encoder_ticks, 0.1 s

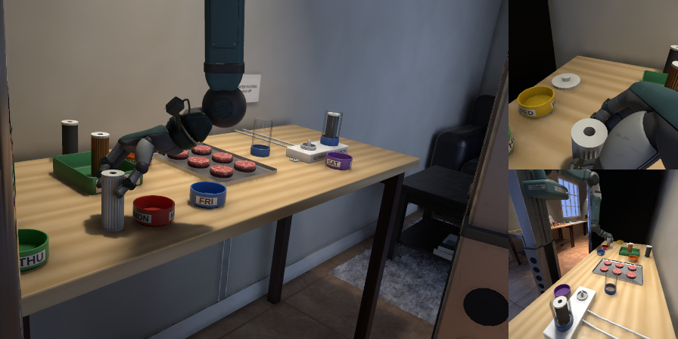R joints -29 94 90 -56 54, 501 283 77, 12 62 -78, 98 -20 0, 31, tips 16 23 124, 21 68 125, 4 70 125. Torso joints 965. Camera -28 836 361, 41 -86 -30, -88 -46 11
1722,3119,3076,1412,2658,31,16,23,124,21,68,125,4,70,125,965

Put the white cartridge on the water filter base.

1722,3109,3087,1410,2658,15,16,41,120,20,58,122,4,63,123,965
